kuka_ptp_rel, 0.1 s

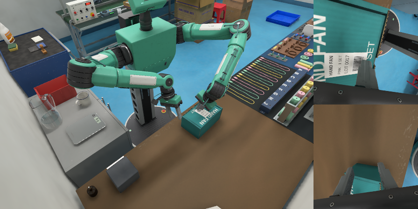R joints 123 38 -125 129 -102 61 -15, 509 -145 181, 38 4 -92, -88 -29 -37, 50. L joints 107 18 -121 95 130 -71 -24, 502 42 117, -40 -6 -91, -91 -12 40, 0. Torso joints 623. Base. Camera 990 -567 931, -58 38 -72, 58 81 -5

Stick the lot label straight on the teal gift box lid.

L: PTP_REL {A1 -0.09, A2 0.04, A3 -0.03, A4 0.18, A5 -0.14, A6 0.16, A7 0.13}
L: GRIP(0.4)
